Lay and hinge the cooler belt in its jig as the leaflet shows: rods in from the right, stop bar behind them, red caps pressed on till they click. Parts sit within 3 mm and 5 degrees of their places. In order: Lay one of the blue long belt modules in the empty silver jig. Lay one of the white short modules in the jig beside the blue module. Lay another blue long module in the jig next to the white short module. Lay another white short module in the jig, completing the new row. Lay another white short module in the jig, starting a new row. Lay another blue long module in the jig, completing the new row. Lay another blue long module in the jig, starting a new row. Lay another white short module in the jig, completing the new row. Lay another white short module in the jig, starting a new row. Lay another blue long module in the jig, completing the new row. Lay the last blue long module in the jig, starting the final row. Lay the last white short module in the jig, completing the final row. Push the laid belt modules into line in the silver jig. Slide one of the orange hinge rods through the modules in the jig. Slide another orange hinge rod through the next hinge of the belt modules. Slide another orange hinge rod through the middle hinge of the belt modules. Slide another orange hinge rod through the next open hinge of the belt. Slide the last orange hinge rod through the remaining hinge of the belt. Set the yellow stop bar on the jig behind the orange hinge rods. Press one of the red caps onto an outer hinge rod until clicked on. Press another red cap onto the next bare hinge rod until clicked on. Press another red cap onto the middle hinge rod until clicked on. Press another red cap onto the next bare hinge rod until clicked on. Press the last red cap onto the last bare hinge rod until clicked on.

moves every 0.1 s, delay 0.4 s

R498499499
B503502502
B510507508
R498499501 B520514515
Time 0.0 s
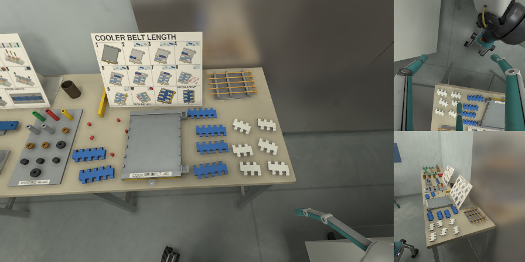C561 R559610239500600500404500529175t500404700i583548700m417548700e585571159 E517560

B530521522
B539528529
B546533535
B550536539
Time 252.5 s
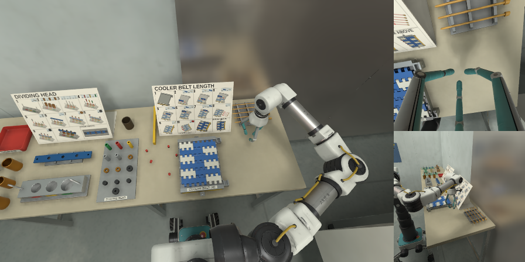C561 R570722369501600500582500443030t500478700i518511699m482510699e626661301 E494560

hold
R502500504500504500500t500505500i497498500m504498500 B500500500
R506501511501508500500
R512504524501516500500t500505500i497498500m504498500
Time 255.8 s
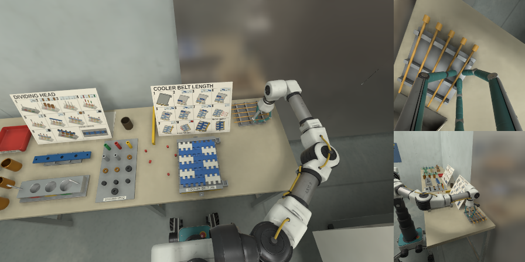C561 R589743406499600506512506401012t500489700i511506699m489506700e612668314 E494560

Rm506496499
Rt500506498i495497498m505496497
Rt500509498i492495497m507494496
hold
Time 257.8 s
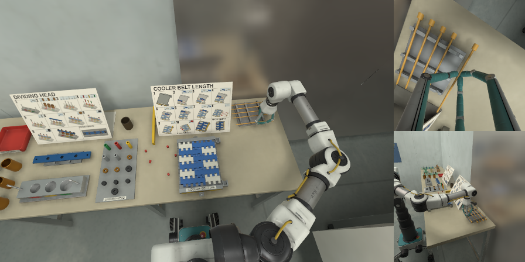C561 R591737394500600506511506401004t500491699i507505699m495505699e621666305 E494560

R456499462497501500500e503497496
R449500468497501500500e497500505
R448502472
R454506478498500500500
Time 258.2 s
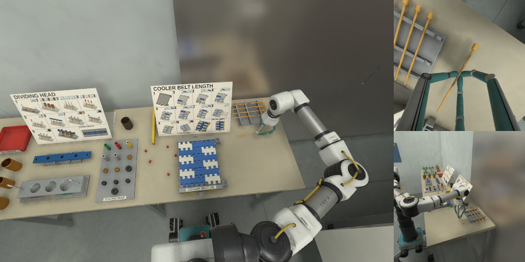C561 R586737377500600504510504401004t500491699i507505699m495505699e628665295 E494560

R462508483498500500500
R472509490
R482507494
R490504497i498496499m504493498
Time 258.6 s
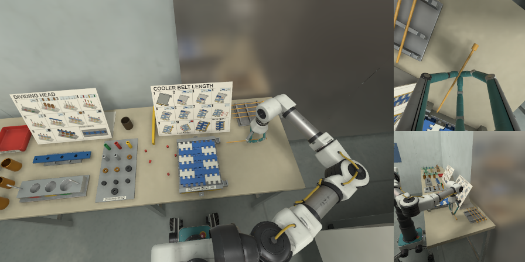C561 R570738367500600502509501400004t500491699i507505699m495505699e626665298 E494560

hold
R498499499500500501500
hold
hold
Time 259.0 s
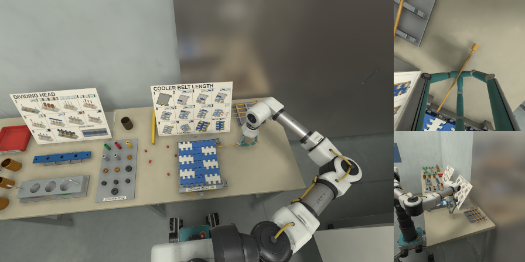C561 R563741365501600500509500400004t500491699i507505699m495505699e624667301 E494560

hold
R497499499500501499500
R495500499501502498500
R493500498
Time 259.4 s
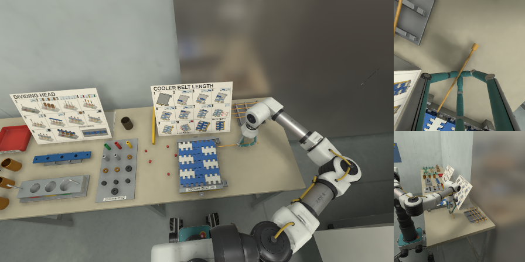C561 R563741365500600500509500400004t500491699i507505699m495505699e624667301 E494560

R493500498501502498500
hold
R496499499
hold
hold
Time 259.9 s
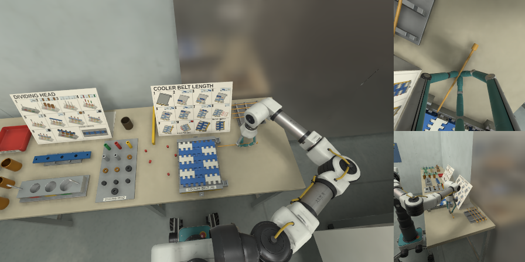C561 R562741365501600501508500400004t500491699i507505699m496505699e624668302 E494560

hold
R499499498
R498499498
R497498497
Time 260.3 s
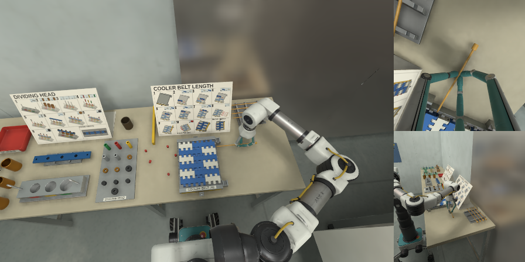C561 R561741365502600501507501400004t500491699i507505699m496505699e623668302 E494560

R495498497
R494498497
R493498497
R493499498
R493499498
hold
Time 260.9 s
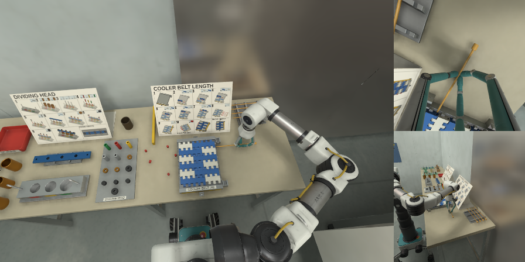C561 R560741364502600501507501400004t500491699i507505699m495505699e623668303 E494560

Ri498495499
hold
hold
R496498499
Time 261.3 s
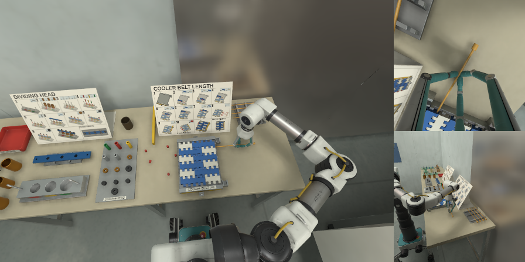C561 R558741364502600501507501400004t500491699i507505699m496505699e622668304 E494560

R492498499
R486499498
R481499498
R475499497499500500500
R471499496
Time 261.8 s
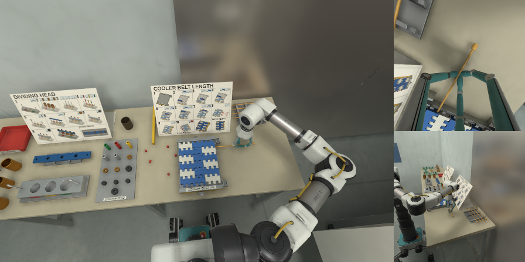C561 R557741364502600501507501400004t500490699i508504699m496504699e622668304 E494560

R466499496
R464499496
R463498495
R464498495
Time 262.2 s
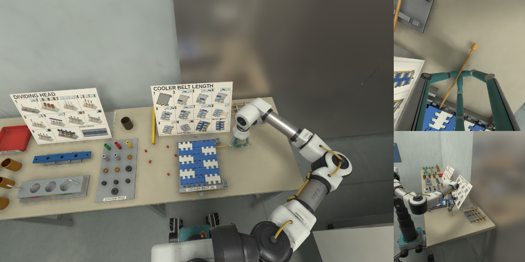C561 R551741363502600500507500400004t500490699i508504699m496504699e618669308 E494560

R470498496
R477499497
R487499498
R493499498
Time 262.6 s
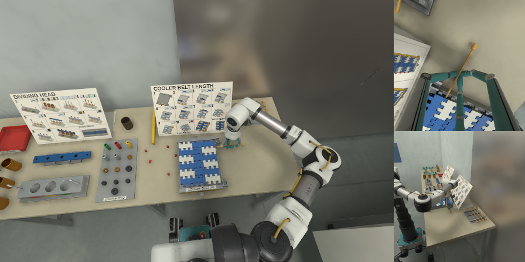C561 R540741362502600500507500400004t500490699i508504699m496504699e611671315 E494560

hold
hold
hold
Rt500504499i499498499m502497499
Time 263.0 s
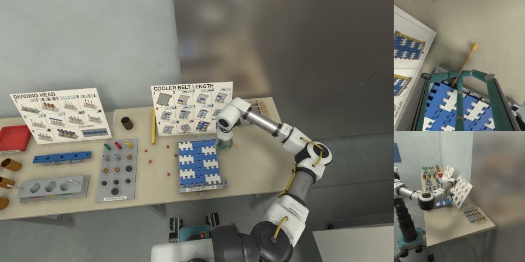C561 R533741361502600500507500400004t500490699i508504699m496504699e608672317 E494560

Rt500501500i500500501m500500501
Rt500499500i501500500m499500500
Rt500498500i502501500m498501500
Rt500498499i502501499
Rt500497500i503501500m497501500
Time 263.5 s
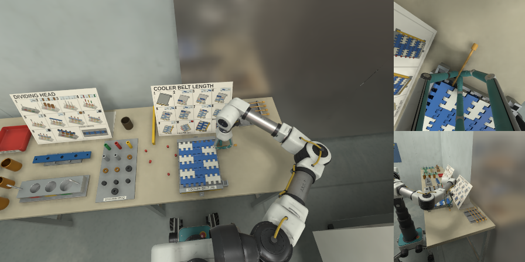C561 R533741361502600500507500400005t500490700i508505700m495505700e608672318 E494560

Rt500497500
Rt500499500i502501500m495502500
Rm496501500
hold
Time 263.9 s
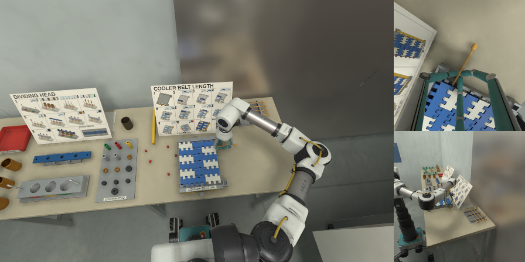C561 R533741361502600500507500400010t500487699i510506699m493506700e608672317 E494560

R500496499
R501492499
R505487499500498500500i499500500m501498499
R510484500500494501500t500505498i494496498m507495497
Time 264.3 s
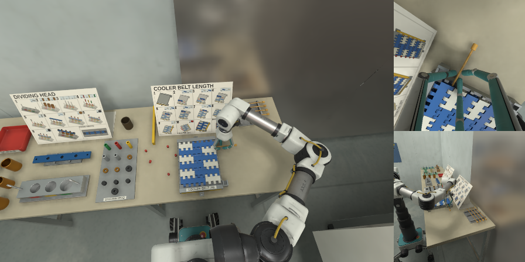C561 R533741361502600500507500400015t500486699i512507699m489508700e608672318 E494560

R518486501500489501500t500502500i498499500m502498500
R525490502500483501500t500501500i498499500m502499500
R531495503500479500500t500504499i495497498m505497498e522490481
R533497503500476500500t500499500i501500500m500501500e521493480
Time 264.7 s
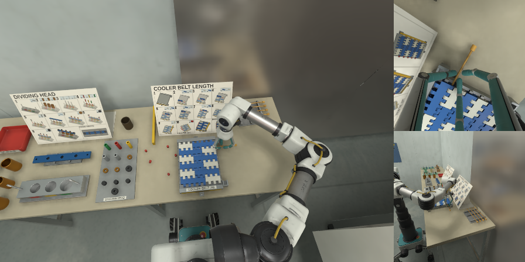C561 R534738362502600500509500400012t500487699i510506699m490505699e609670317 E494560

R534498503500475501500t500503499i496498499m504498499e521493479
R534498503500475501500t500499502i503502502m496502502
R535501503500478501500t500501500i498499500m502499500
R534506503500483500500t500505498i493496497m507496497
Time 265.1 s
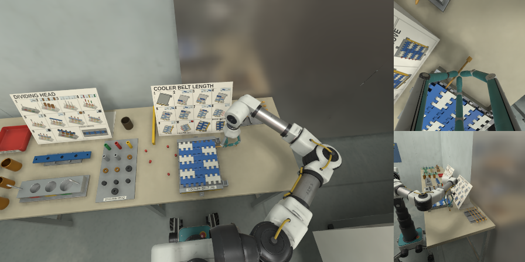C561 R544736363501600500530500405002t500491698i506503698m495503697e615668312 E494560

R528511502500489500500t500499501i502501501m498501501
R517514501501494500500t500498501
R503513500
R491508498i501501500
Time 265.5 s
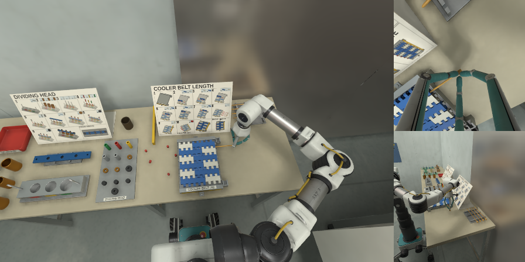C561 R555737364500600500554500416001t500492698i506503698m495503698e621667305 E494560

R478502497
R468499496
R461498495
R457498495
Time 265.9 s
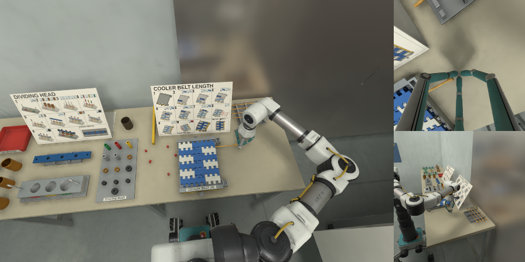C561 R558741365499600500558501419008t500490699i509505700m491505700e623668303 E494560

R456498495
R456498495
R460498495
R466498495
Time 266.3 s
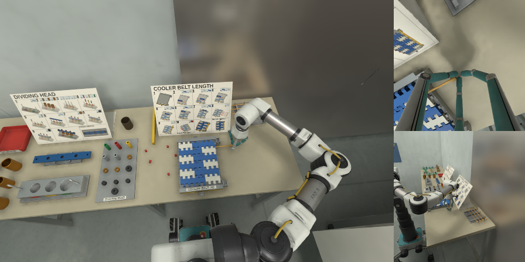C561 R547741364499600501558501419008t500490699i509505699m491505700e618669309 E494560

R474499496
R482499497
R489499498
R494499498
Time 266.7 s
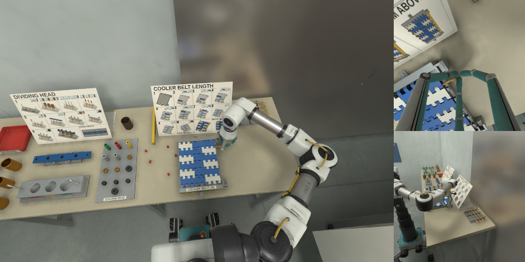C561 R534741362500600501558501418008t500490699i509505699m491505700e610671316 E494560

hold
hold
hold
R501496499
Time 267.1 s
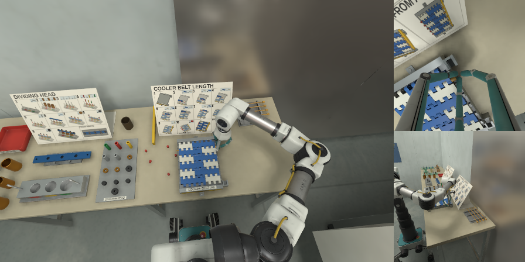C561 R530741362500600501558501418008t500490699i509505699m491505700e607672318 E494560

R504493500
R511487503500501500500t500500501
R518483506500502500500t500497500i503502500m497502500e512489492
R527481515501504500500t500496500i504502500m496503500
R534482523502506500500t500496500
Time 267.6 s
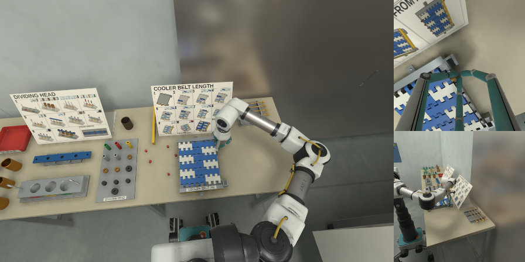C561 R530741362499600501558501418008t500490699i509505699m491505700e608671318 E494560

R541486533503509501500m498501500
R545491539504511501500
R548494543505512501500
R548495544505512501500
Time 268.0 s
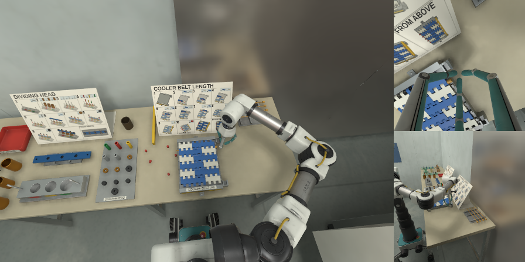C561 R538735366499600501555502416016t500486699i512507699m488507700e612668315 E494560

R549495544505513501500
R549495544505513501500
R549495544505513501500
R548496544505512501500
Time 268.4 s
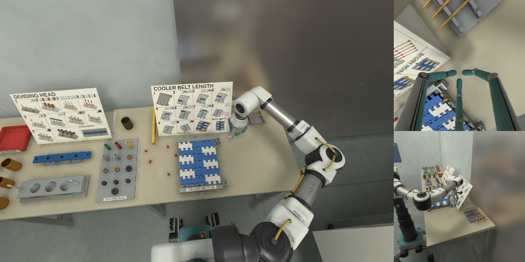C561 R553733380498600506544506410017t500485700i513507699m487507700e616666312 E494560

R548496544505512501500
R547496543505512502500
R543498539504511502500
R536501532504509501500
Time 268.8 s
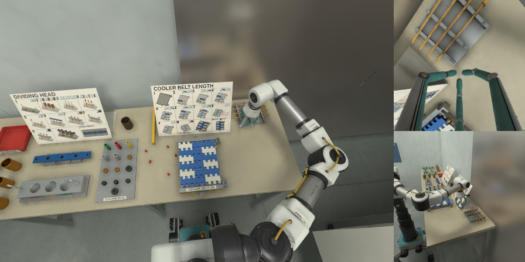C561 R570732396497599511530511405017t500485700i513507699m487507700e616666311 E494560

R525504522503506500500
R514504512502504500500
R506503505
hold
